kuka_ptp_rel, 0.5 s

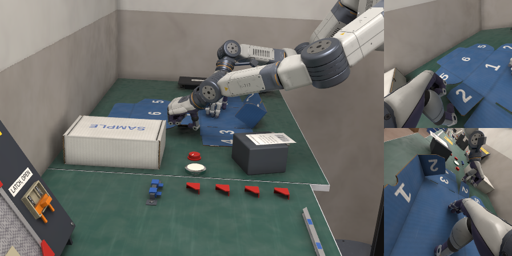R joints 24 18 -22 81 57 -75 -58, 545 -127 16, 3 2 -100, 30 95 3, 96, tips 15 -9 122, 21 105 124, 4 99 126, -12 107 121, -28 103 103. L joints 55 29 -80 63 79 -22 9, 671 93 26, 2 -37 -93, -92 35 -16, 9, tips 15 -18 107, 20 -42 63, 6 -44 74, -10 -40 66, -21 -39 60. Torso joints 772. Camera 615 1524 520, 2 -94 -33, -100 -3 5

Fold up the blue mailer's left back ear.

R: PTP_REL {A1 0.08, A2 -0.05, A3 -0.04, A4 -0.11, A5 -0.03, A6 0.00, A7 0.01}
R: GRIP(95.6)
R: SET_middle({middle_x -0.3, middle_y 7.0, middle_z -0.7})
L: PTP_REL {A1 3.52, A2 -1.30, A3 -0.86, A4 5.11, A5 -15.16, A6 -6.71, A7 15.83}
L: GRIP(9.2)
